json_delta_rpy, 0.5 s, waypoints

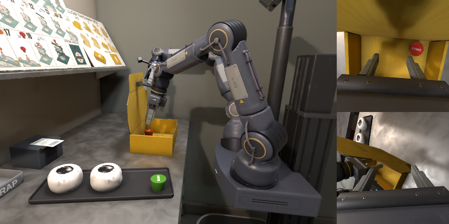R 537 -200 240, 13 66 -74, 46 -70 -55, 80. L 476 -11 114, 26 0 -97, 0 -100 1, 62. Base. Camera 290 839 365, 12 -96 -24, -99 -13 3

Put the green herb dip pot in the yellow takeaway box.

{"right": {"position": {"x": -0.1, "y": 0.3, "z": 0.1}}, "left": {"position": {"x": -51.5, "y": 177.7, "z": 0.5}, "rotation": {"roll": 0.5, "pitch": 0.2, "yaw": 2.6}}}
